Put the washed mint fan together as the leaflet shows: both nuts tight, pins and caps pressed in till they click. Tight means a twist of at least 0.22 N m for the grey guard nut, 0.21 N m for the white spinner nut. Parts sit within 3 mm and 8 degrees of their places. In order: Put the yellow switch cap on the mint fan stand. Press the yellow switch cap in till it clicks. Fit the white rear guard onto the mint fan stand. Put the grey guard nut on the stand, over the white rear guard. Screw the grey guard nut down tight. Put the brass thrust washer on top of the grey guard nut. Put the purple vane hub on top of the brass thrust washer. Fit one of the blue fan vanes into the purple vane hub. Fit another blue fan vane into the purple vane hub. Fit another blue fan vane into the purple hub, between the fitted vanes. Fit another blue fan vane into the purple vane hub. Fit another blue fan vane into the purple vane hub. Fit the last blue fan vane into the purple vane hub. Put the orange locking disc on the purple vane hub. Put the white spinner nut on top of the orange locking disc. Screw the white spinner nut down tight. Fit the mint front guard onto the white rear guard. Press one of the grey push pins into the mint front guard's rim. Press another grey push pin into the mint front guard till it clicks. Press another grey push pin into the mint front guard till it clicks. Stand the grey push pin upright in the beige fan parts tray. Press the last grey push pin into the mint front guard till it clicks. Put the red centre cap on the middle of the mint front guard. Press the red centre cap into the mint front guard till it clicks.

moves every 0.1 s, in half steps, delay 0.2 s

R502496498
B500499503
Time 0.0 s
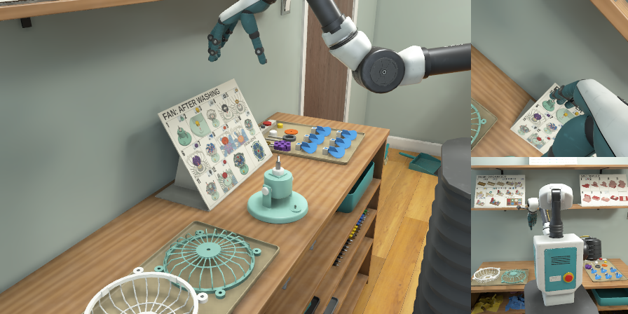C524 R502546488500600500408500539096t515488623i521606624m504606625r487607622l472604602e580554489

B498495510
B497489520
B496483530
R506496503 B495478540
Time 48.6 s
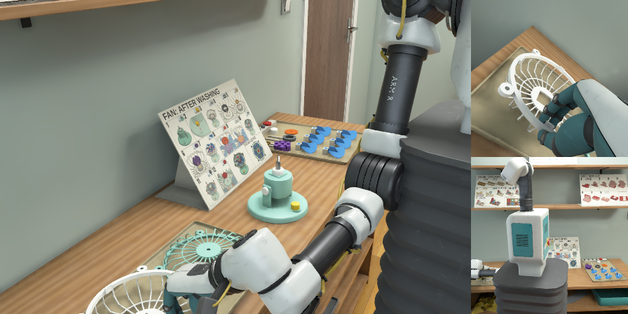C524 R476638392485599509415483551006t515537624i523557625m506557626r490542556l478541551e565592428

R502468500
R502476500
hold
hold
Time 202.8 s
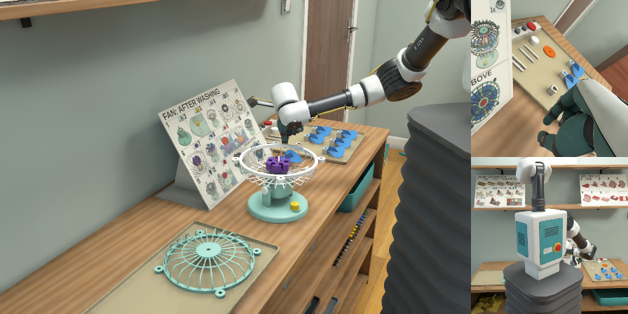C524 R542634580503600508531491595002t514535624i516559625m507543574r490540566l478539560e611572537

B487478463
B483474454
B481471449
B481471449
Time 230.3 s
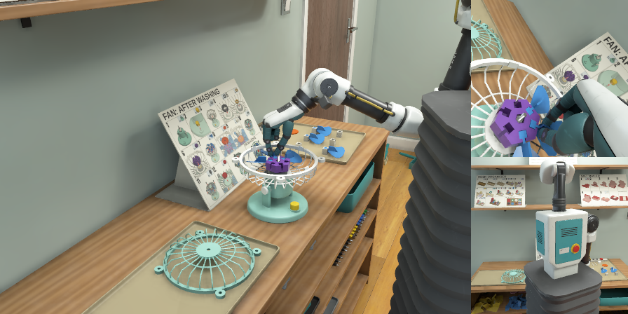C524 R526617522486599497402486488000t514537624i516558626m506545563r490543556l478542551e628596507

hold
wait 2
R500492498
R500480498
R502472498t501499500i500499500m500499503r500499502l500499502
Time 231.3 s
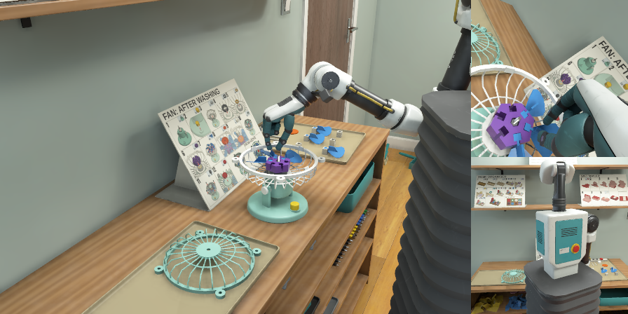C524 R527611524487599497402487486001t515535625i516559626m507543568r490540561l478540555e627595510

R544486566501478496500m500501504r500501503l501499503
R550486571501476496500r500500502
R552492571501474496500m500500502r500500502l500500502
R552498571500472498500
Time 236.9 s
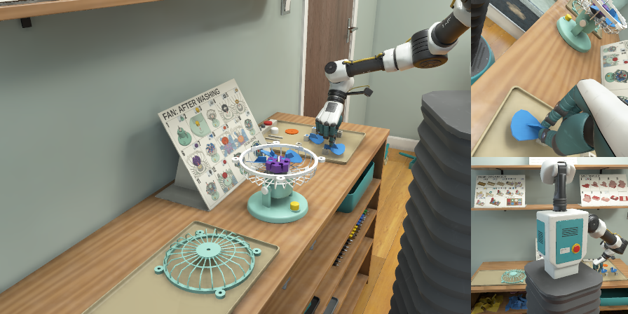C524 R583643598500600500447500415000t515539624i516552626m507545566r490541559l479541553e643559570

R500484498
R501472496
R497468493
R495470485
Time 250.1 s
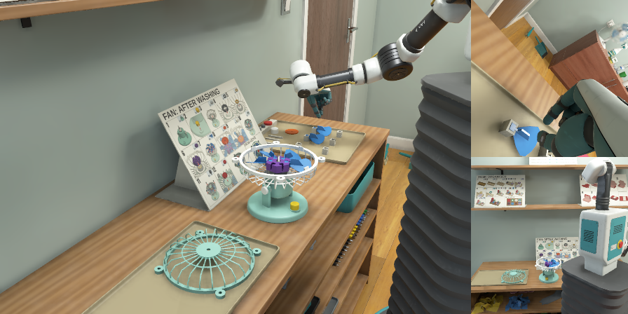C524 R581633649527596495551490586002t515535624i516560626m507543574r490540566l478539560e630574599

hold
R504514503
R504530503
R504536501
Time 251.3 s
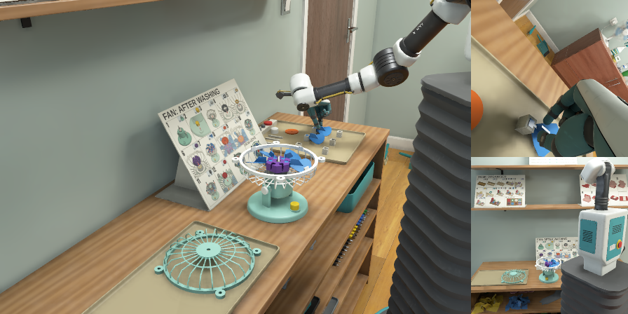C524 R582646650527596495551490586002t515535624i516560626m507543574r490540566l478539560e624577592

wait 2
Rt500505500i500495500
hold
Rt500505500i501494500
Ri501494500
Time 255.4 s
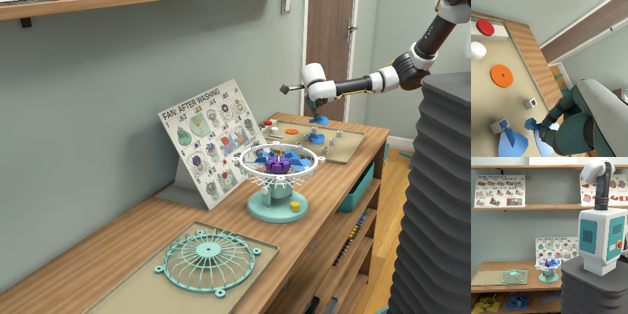C524 R572627625524596514490488599000t515540624i516553625m507546563r490543556l478542551e643582592

R473472428500448500500
R473472428500448500500
R473472428500448500500
R473472428500448500500
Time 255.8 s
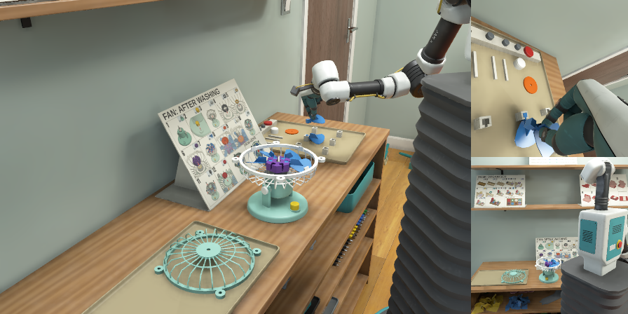C524 R566622611518596523453488588000t515540624i516553625m507546563r490543556l478542551e648586586

R474472426500448502500
R475474428500448502500t502512496
R475476428500448500500
R473476428500448500500
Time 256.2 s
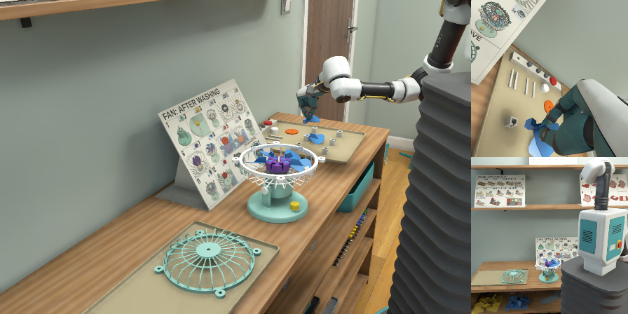C524 R560617596507596528424487564000t515540624i516553625m507546563r490543556l478542551e652590578

R473474428500448502500
R473476428500446502500
R473478428500446500500
R474478426500448500500
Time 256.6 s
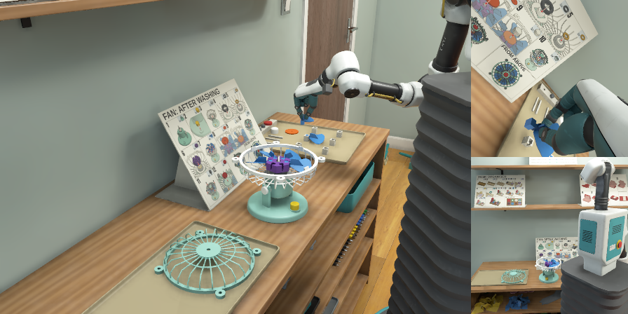C524 R554612581496596529406487531000t515540624i516553625m507546563r490543556l478542551e654593570

R474478426498448500500
R472478425498446502500
R471480427498446502500
R474482426498448500500
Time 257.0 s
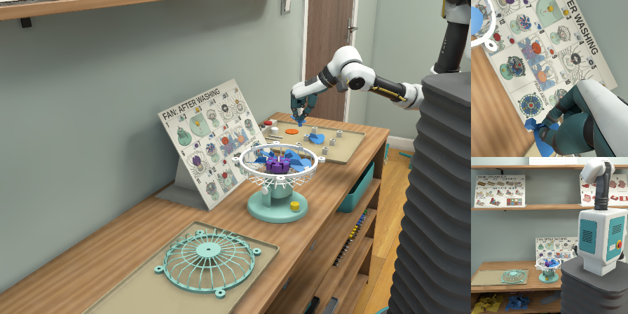C524 R548608568487596526401487498000t515540624i516553625m507546563r490543556l478542551e651595563

R471482427500448500500
R472484425500446500500
R472488425498446500500
R472490423498446500500
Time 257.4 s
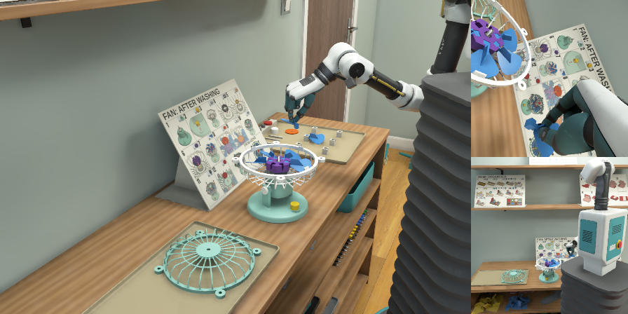C524 R542605553478596520409487461000t515540624i516553625m507546563r490543556l478542551e645596557

R470492425498448500500
R470492425498448500500
R472494425498448500500
R473496428498446500500
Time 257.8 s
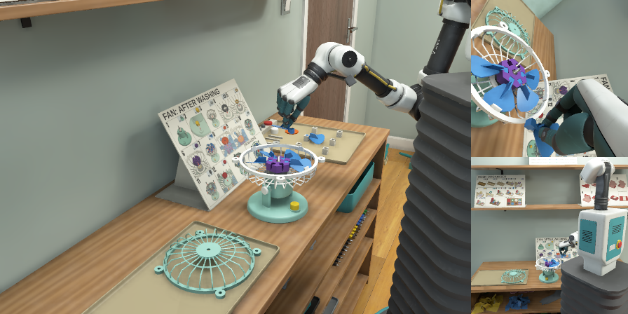C524 R535603537472596509430486430000t515540624i516553625m507546563r490543556l478542551e634595552

R472496432498446500500
R474494434498448500500
R475496438498448500500
R478496445498448500500
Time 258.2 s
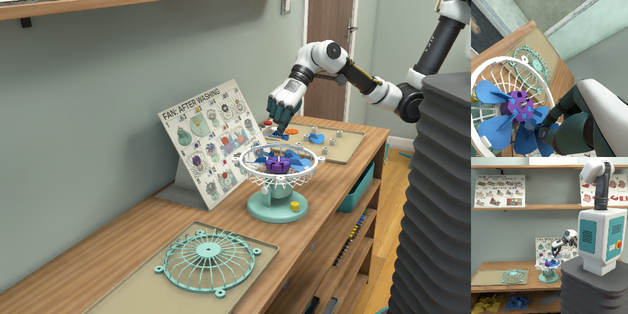C524 R528603521471596496465485407000t515540624i516553625m507546563r490543556l478542551e621592547

R481498452498448500500
R483498460498446500500
R488498469498450500500
R495498483498470502500
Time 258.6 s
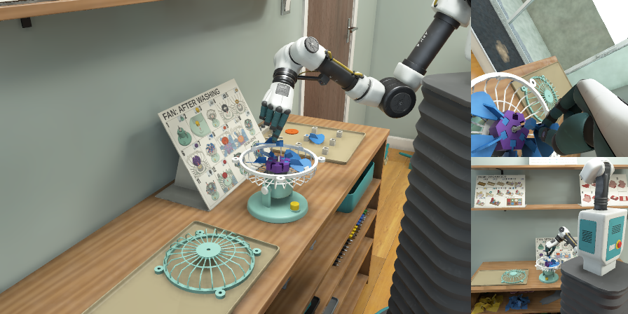C524 R524603511475596484503485401000t515540624i516553625m507546563r490543556l478542551e608586544

hold
R504496499500498500500
hold
hold
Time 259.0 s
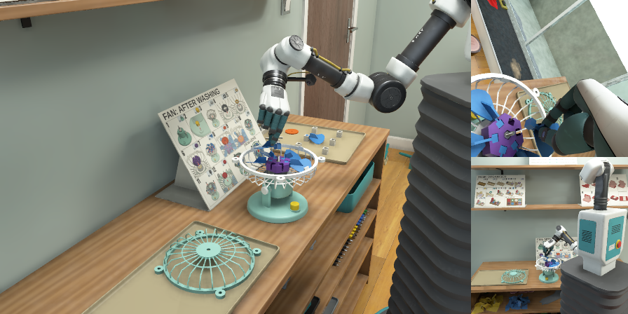C524 R524603510476595481512484402000t515540624i516553625m507546563r490543556l478542551e604583544

hold
hold
R502498498
R502500498
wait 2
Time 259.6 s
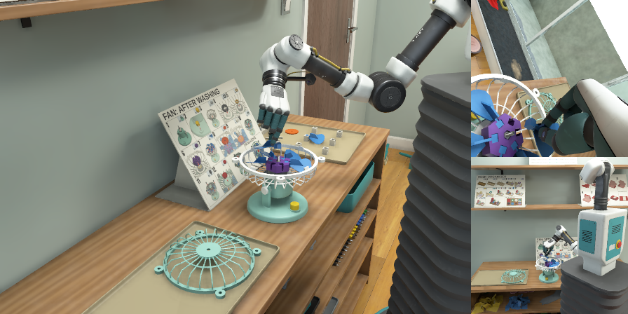C524 R523603510476595481512484402000t515540624i516553625m507546563r490543556l478542551e604583544

hold
R501498494500480500500
R498500489500458500500
R494502487498448500500
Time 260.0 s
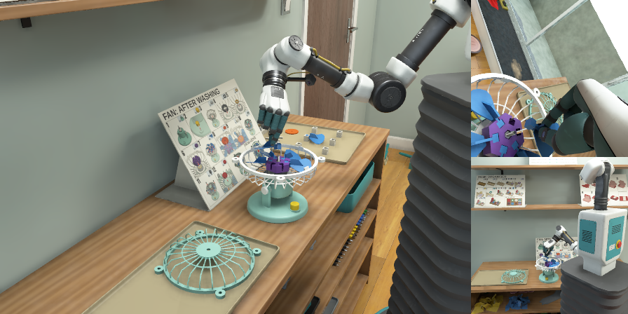C524 R524604509478595480517484403000t515540624i516553625m507546563r490543556l478542551e602582544

R492504486498448500500
R494502489498452500500t503513496i502489496
R498498489500460500500
R500498492500470500500
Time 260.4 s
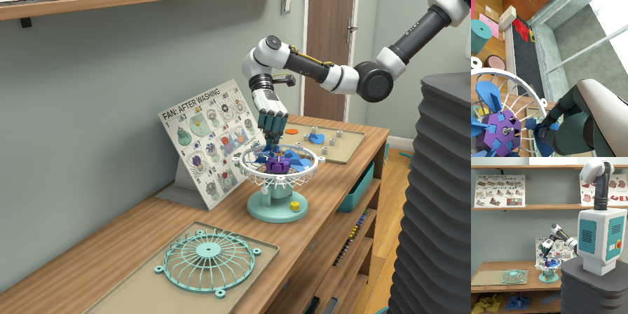C524 R522605507486595472551483416000t515540624i516553625m507546563r490543556l478542551e591572541

R501498494500478500500
hold
R503496496500496500500
hold
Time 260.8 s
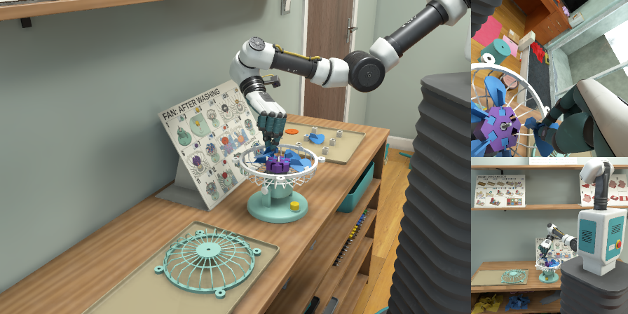C524 R522605506491595470564482425000t516541624i517554626m507546563r490543556l478542551e586566538

hold
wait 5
R496500501
R491504502
R491514502
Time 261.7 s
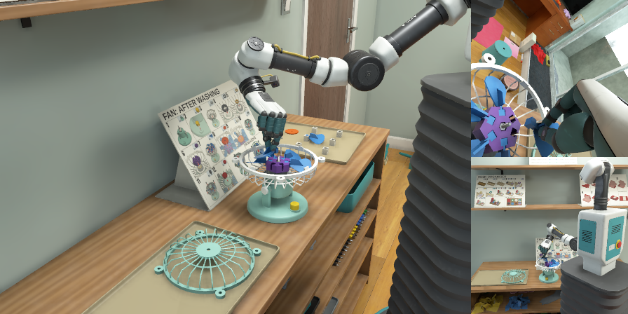C524 R522606505492595470564482426000t516541624i517554626m507546563r490543556l478542551e585565538

R498522500
R502526498
R504522499
R504512499
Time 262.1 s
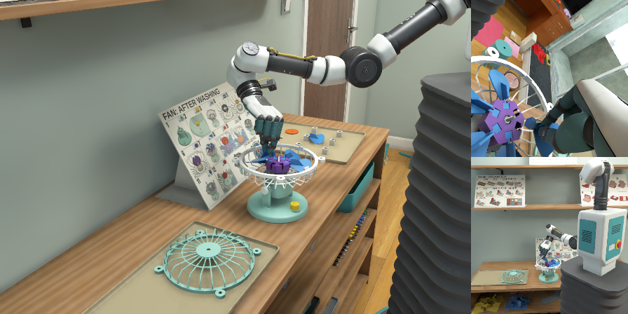C524 R520610506492595470564482425000t516541624i517554626m507546563r490543556l478542551e584563538

R502502498
R502498498502500500500
hold
hold
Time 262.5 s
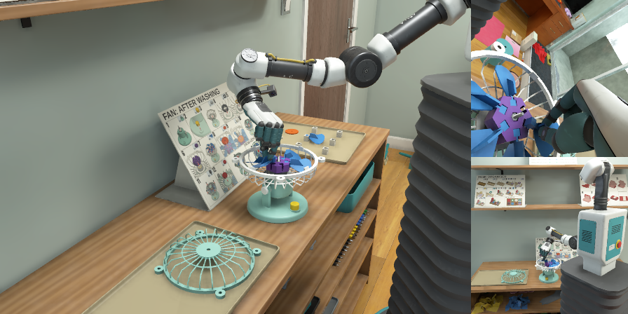C524 R520612506492595470564482425000t516541624i517554626m507546563r490543556l478542551e584563538

R503498496500496500500
R505500495500490500500
R505500493500488500500
R505500495500488500500
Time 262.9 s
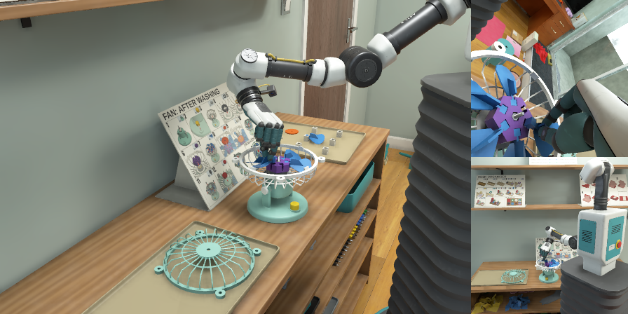C524 R520613506493595470566482427000t516541624i517554626m507546563r490543556l478542551e582562537

R503500496t502511496i502487495
R504502499
R504502499500500500500
hold
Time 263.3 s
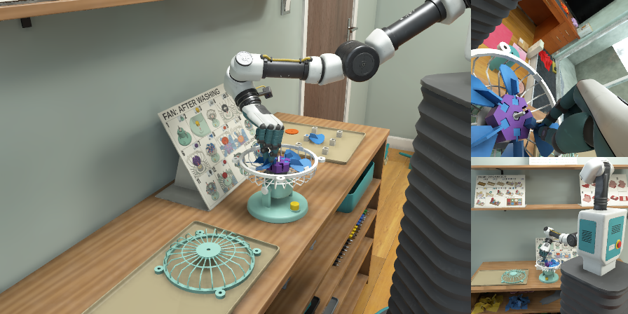C524 R521614505495595470570482431000t516541624i516554625m507546563r490543556l478542551e581559536

R502498498
R502498498
hold
hold
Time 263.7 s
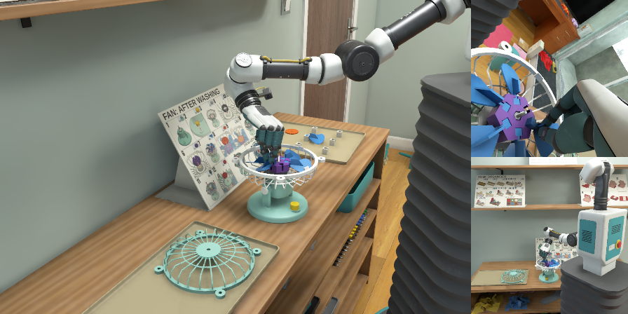C524 R521614505495595470570482431000t516541624i516554625m507546563r490543556l478542551e580558535

R506496499
R508496500
R506500501500506500500
R502502500500512500500
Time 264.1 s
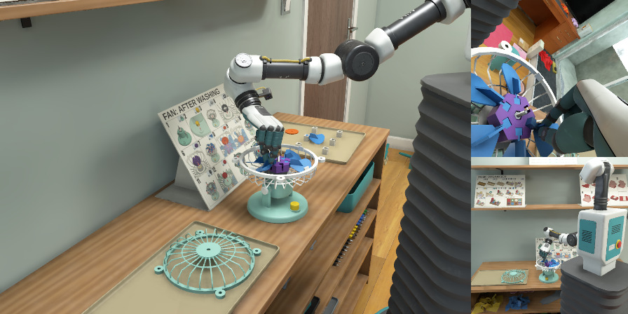C524 R521614505495595470570482431000t515541624i516554625m507546563r490543556l478542551e581560536

R502506502500514500500
R502506502500512500500
R502504500
R502504498
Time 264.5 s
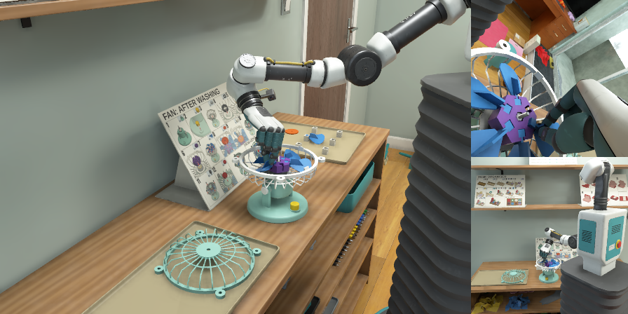C524 R521616506492595470564482426000t515541624i516554625m507546563r490543556l478542551e584563537

hold
hold
hold
Rt501506498i501494498
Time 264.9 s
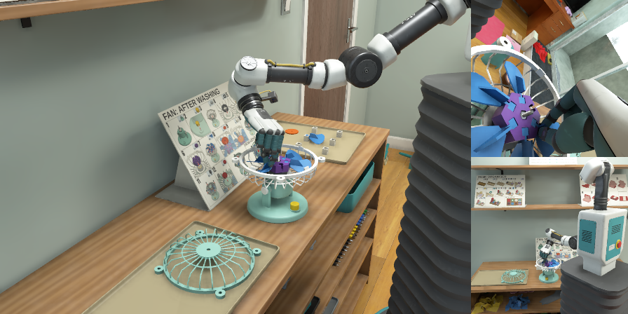C524 R521617506492595470564482425000t515541624i516554625m507546563r490543556l478542551e584563537

Rt499500500i500499500
Rt500498500i500502500
Rt500496500i499504500
Rt501496500i500504500
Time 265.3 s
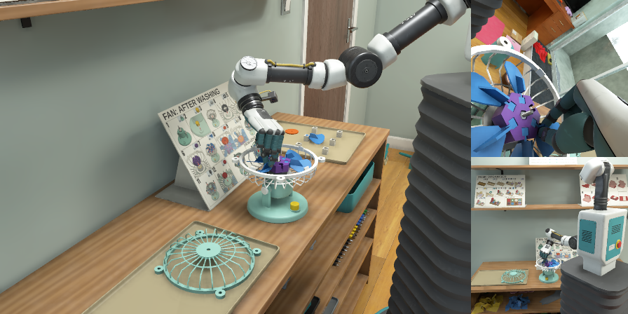C524 R521617506492595470564482425000t515540625i516555626m507546563r490543556l478542551e584563537

Rm500500501r500500501
Rt500498500i500502500m500501503r500497503l500500503
Rm500499505r500498506l500499504
R502490498m499498508r500499504l501498506
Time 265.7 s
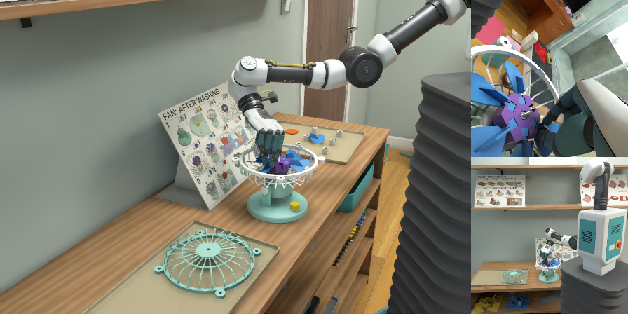C524 R521617506492595470564482425002t515535625i516559626m507546563r490542556l478542551e584563537

R502480498m499499505r500500503l501499503
R504474499m500501503r500500502l500500502
R504474499m500500502r500500502l500500502
R502480502502502498500m500500502r500500502
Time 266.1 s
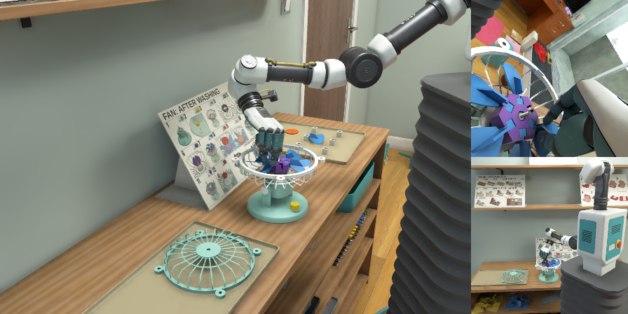C524 R521615506492595470564482425002t515535624i516559626m506544571r490540562l478540557e584564537

R500484508504506499500r500500502
R497484528506516499500m500500502r500500502
R493480556509528498500r500500502l501499501
R488476583509540496500m500499501
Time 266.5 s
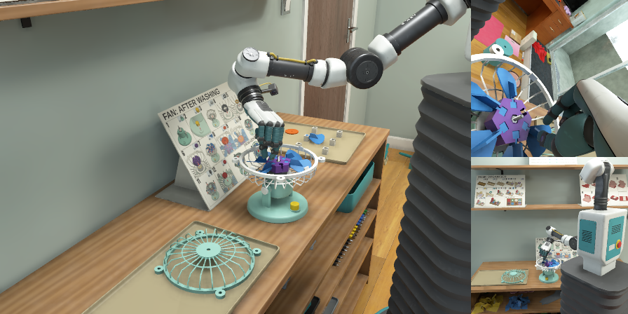C524 R520611507492596472561483423002t515535624i516559626m506544573r490540564l478540559e585566539

R486478605507552495500
R492484617505554497500
R506492617505552497500
R520502618505546497500
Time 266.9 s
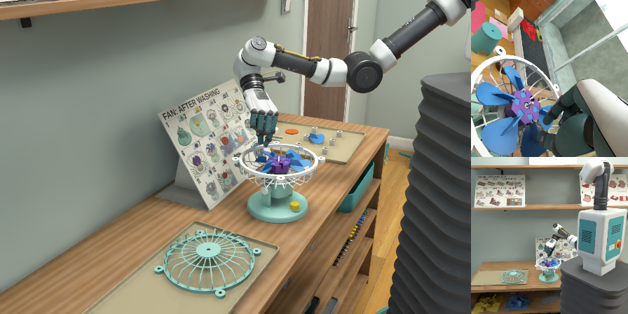C524 R518607527487597481534486407002t515535624i516559626m506544574r490540566l479539560e591572556

R533512614505540495500
R544520610505532495500
R555528608503526496500
R562532603503522496500
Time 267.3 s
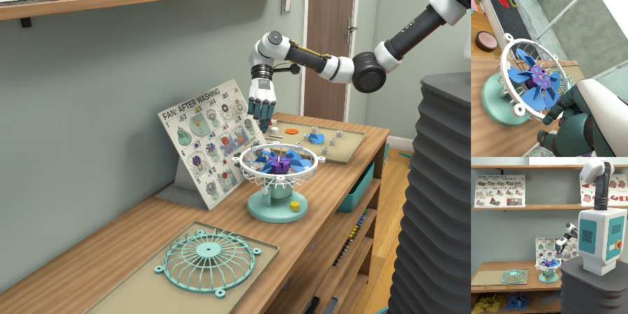C524 R522609552486598489502489401002t515535624i516559626m506544574r490540566l479539560e605576577

R564534602503520496500
R566534600503520496500
R567534598503520496500
R567536598501518494500
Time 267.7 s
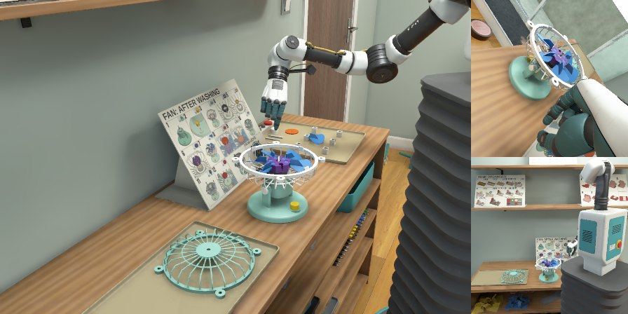C524 R535616574487599493486492401002t515535624i516559626m506544574r490540566l479539560e623570599

R565536598501518494500
R565534598503520494500
R564534600503522493500
R564532600502522490500
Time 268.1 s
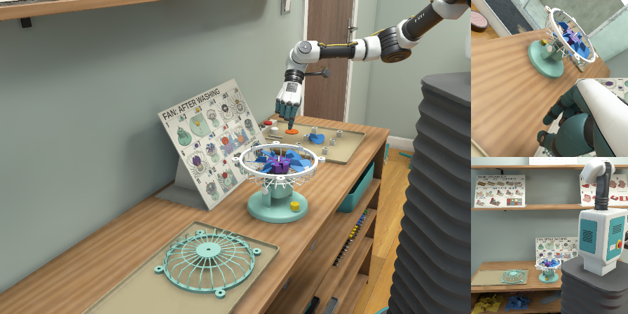C524 R549624595490599496472494404002t515535624i516559626m506544574r490540566l479539560e635556615

R564532600502522490500
R562530593503520493500
R554526582503518493500
R544520567501516494500
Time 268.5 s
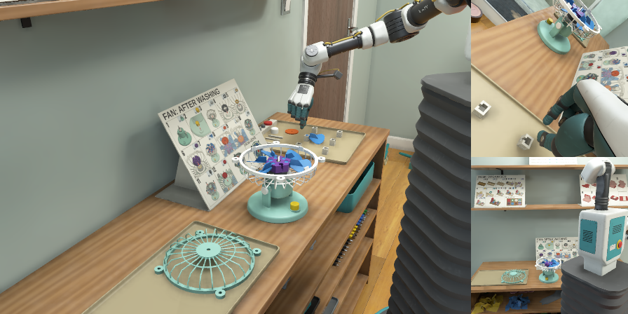C524 R564633618496600499455498411002t515535624i516559626m506544574r490540566l479539560e640545621

R533514549501512494500
R521508528501506496500
R510502510500502498500
hold
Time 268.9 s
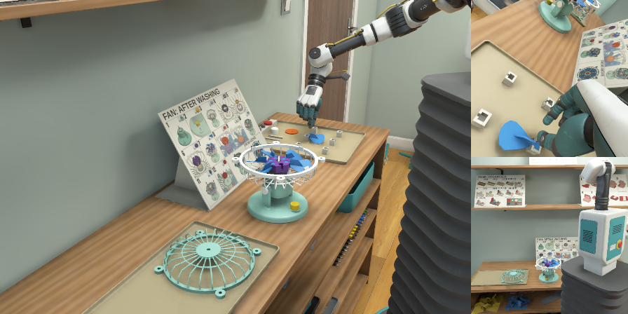C524 R572637630500600500448500415002t515535624i516559626m506544574r490540566l479539560e641544622

R501496496
hold
hold
hold
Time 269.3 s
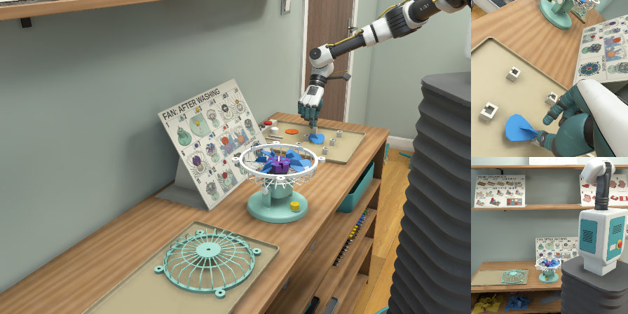C524 R572637630500600500447500415002t515535624i516559626m506544574r490540566l479539560e641545621

R499496496
hold
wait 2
R498512498
R498528498
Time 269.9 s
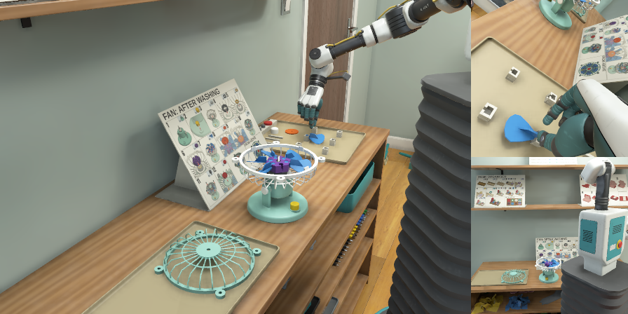C524 R572637630500600500447500415002t515535624i516559626m506544574r490540566l479539560e641545621

R498532498
R498524498
R501518496
R501512496
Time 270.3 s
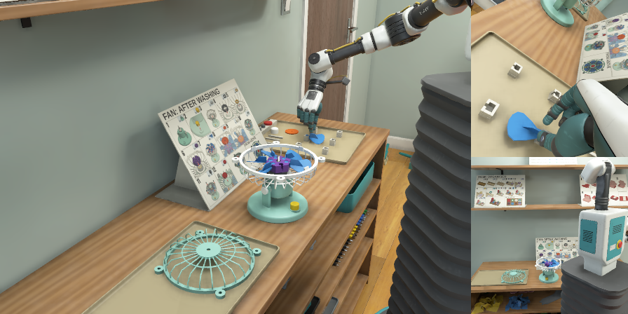C524 R571643630500600500447500415002t515535624i516559626m506544574r490540566l479539560e639553617

R501506496
hold
hold
hold
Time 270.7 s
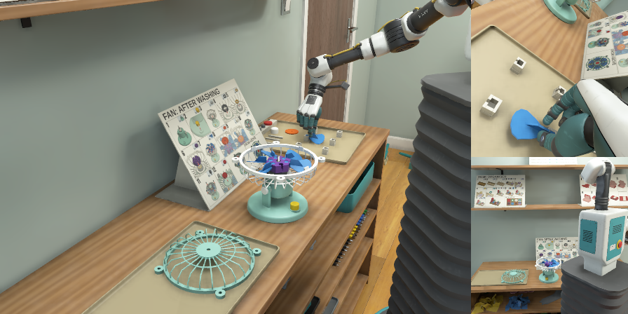C524 R571646630500600500447500415002t515535624i516559626m506544574r490540566l479539560e638556616

Rt500505500i500494500
hold
Rt500505500i501493500
Rt500502499i500497499
Rt501506497i501493497m500500499r500500498l500500499
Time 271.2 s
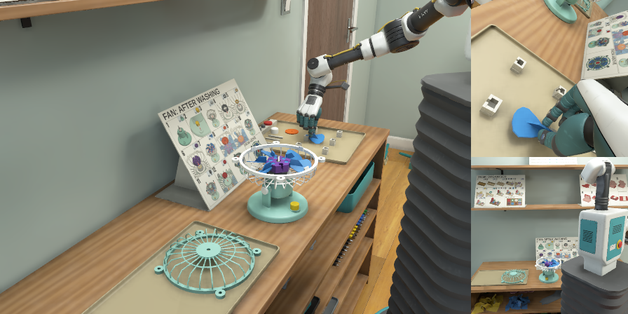C524 R571646630500600500447500415000t515538625i516554626m506543574r490540566l479539560e638556616

Rt501507497m500500497r500500497l500500497
Rt501508498i501493498r500500497l501500497
Rt502508498m500500497r500500497
R502492498t502508498m500500497r500500497l501501498
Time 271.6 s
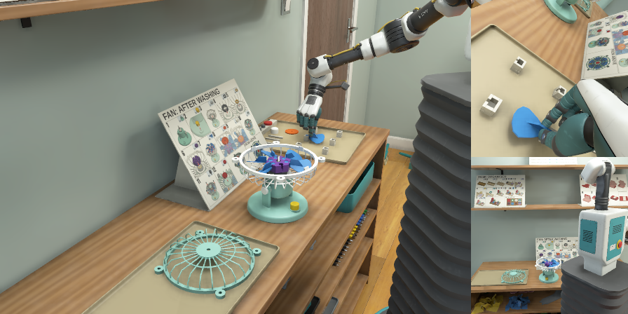C524 R571646630500600500447500415000t514538624i516553625m506544572r490540564l479539558e638556616

R502488498t502509497i501493497m500500497l500500498
R501482496i501492497m500500497r500500497l500500498
R501480496t502506498i501495498m500500497r500501497l500500498
R501484496i501494498r500501498l500501498
